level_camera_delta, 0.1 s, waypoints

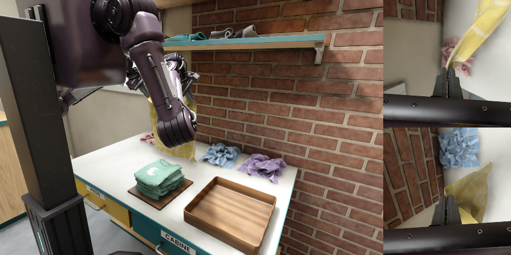R -1 166 918, 34 79 51, -44 61 -66, 2. L -250 168 1087, 34 79 51, -44 61 -66, 2. Base. Camera 530, 0 32 95, 100 -1 0

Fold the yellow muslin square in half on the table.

R500497500500500500498 L500497499500500500498 B500500500
